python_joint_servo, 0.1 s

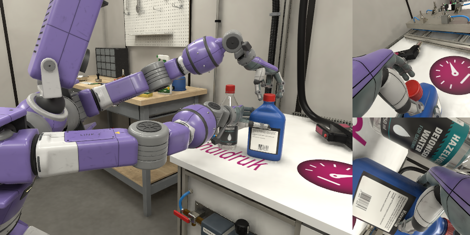R joints 123 -16 -84 45 15 -29 -15, 749 248 126, 98 -6 -18, 6 100 0, 57, tips 15 8 125, 21 81 125, 4 79 125, -13 79 122. L joints 144 26 -75 40 72 -74 35, 762 239 226, 14 -20 -97, -95 -29 -8, 55, tips 15 -11 124, 23 -81 125, 7 -81 125, -10 -41 66. Torso joints 266. Camera 465 -666 393, -2 96 -26, 100 2 0
right.servo_j([2.140, -0.275, -1.468, 0.784, 0.258, -0.499, -0.253])
right.gripper.move(0.057)
right.move_thumb(0.015, 0.008, 0.125)
right.move_index(0.021, 0.081, 0.125)
right.move_middle(0.004, 0.079, 0.125)
right.move_ring(-0.013, 0.079, 0.122)
left.servo_j([2.507, 0.449, -1.315, 0.704, 1.254, -1.295, 0.609])
left.gripper.move(0.055)
left.move_thumb(0.015, -0.011, 0.124)
left.move_index(0.023, -0.081, 0.125)
left.move_middle(0.007, -0.081, 0.125)
left.move_ring(-0.010, -0.041, 0.066)
torso.move(0.266)

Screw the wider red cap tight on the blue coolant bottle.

right.servo_j([2.139, -0.266, -1.466, 0.795, 0.255, -0.501, -0.250])
right.gripper.move(0.042)
right.move_thumb(0.016, 0.043, 0.118)
right.move_index(0.020, 0.065, 0.123)
right.move_middle(0.004, 0.066, 0.122)
right.move_ring(-0.012, 0.074, 0.121)
left.servo_j([2.509, 0.506, -1.401, 0.956, 1.043, -1.347, 1.081])
left.move_index(0.023, -0.082, 0.125)
left.move_middle(0.007, -0.082, 0.125)
